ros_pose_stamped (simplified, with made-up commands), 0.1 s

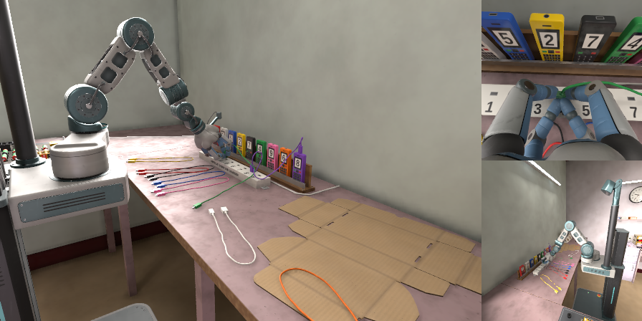R 601 152 52, 67 1 -75, -51 -72 -46, 8, tips 0 -20 155, 18 0 155, 0 6 151, -9 0 152. Base. Camera -40 -921 416, 54 79 -30, 83 -56 1
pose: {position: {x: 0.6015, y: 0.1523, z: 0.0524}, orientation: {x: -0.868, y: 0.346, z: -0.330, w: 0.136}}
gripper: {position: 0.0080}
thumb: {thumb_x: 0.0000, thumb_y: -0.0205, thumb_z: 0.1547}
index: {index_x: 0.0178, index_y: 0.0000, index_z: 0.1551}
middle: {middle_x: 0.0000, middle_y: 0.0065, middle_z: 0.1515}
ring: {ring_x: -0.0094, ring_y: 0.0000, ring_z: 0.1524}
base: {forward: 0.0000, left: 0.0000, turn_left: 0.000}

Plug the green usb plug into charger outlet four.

pose: {position: {x: 0.6003, y: 0.1527, z: 0.0462}, orientation: {x: -0.871, y: 0.346, z: -0.322, w: 0.132}}
gripper: {position: 0.0000}
thumb: {thumb_x: 0.0000, thumb_y: 0.0112, thumb_z: 0.1329}
index: {index_x: -0.0279, index_y: 0.0000, index_z: 0.1143}
middle: {middle_x: 0.0000, middle_y: -0.0293, middle_z: 0.1156}
ring: {ring_x: 0.0294, ring_y: 0.0000, ring_z: 0.1154}
